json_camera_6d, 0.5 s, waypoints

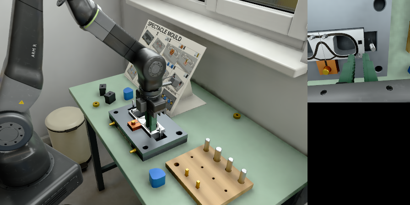R -10 76 858, 1 83 56, 54 47 -70, 14. Camera 611, 0 -83 -56
{"arm": {"position": [-0.010, 0.076, 0.858], "rotation": [0.843, -0.304, 0.443, 0.537, 0.468, -0.701], "gripper": 0.014}}

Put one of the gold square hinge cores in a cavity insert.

{"arm": {"position": [0.033, 0.087, 0.786], "rotation": [0.372, -0.520, 0.769, 0.928, 0.206, -0.310], "gripper": 0.023}}
